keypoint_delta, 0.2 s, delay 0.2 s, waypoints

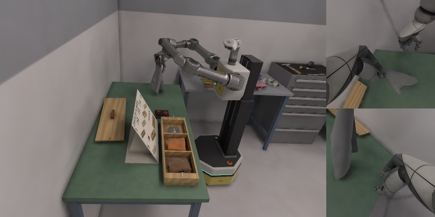R 20 703 1898, 1 100 -4, -97 0 -25, 17, tips 15 28 134, 16 74 136, 7 47 80, -11 44 71. L 9 575 1714, 0 100 1, 79 1 -61, 0, tips 17 -43 135, 18 -57 136, 7 -48 68, -11 -47 60. Base. Camera 866, 4 51 86, 100 -7 0

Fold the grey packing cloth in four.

R495500482504500502495500500t500499500i500500500m500500499r500500500 L528523481505500497497500502t504469486i505531484m500500501 B500499500
